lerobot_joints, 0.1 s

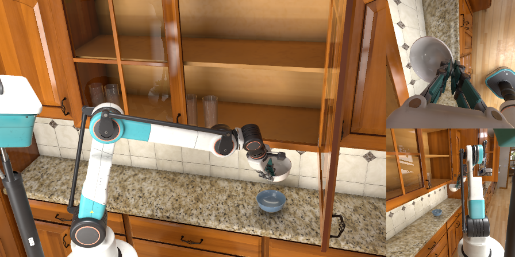R joints 111 17 107 22 70 -142, -133 -666 406, 20 -44 -87, -40 78 -48, 10. Torso joints 250. Camera -1279 188 1390, 79 -38 -48, -46 -88 -6
{"j1.pos": 111.1, "j2.pos": 17.4, "j3.pos": 107.0, "j4.pos": 21.7, "j5.pos": 70.1, "j6.pos": -141.6, "grip.pos": 9, "t1.pos": 249.8}

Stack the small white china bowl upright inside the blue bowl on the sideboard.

{"j1.pos": 110.3, "j2.pos": 19.5, "j3.pos": 114.2, "j4.pos": 22.1, "j5.pos": 70.6, "j6.pos": -142.7, "grip.pos": 0, "t1.pos": 249.9}
